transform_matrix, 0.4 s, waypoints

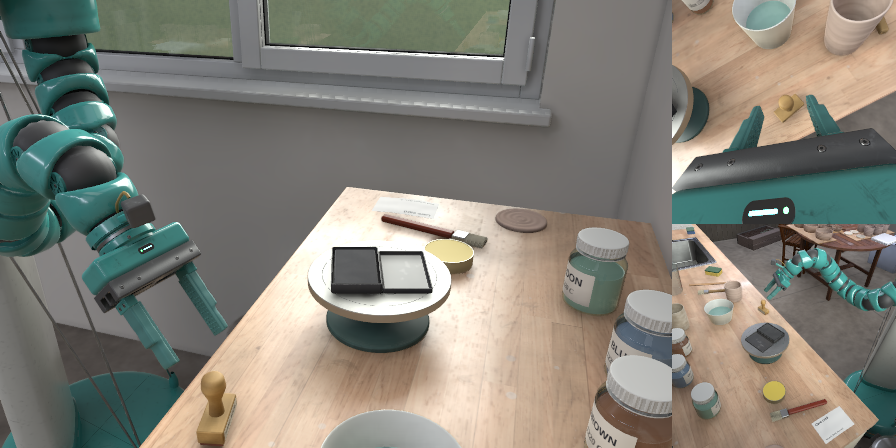R 230 -811 113, 38 -56 -73, -82 -57 0, 60. Camera 199 -1341 501, 31 84 -44, 94 -35 0
matrix: 0.419 -0.823 0.384 0.230 -0.604 -0.569 -0.559 -0.811 0.678 0.002 -0.735 0.113; gripper: 0.060

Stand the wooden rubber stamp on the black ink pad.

matrix: 0.419 -0.823 0.384 0.246 -0.604 -0.568 -0.559 -0.834 0.678 0.002 -0.735 0.057
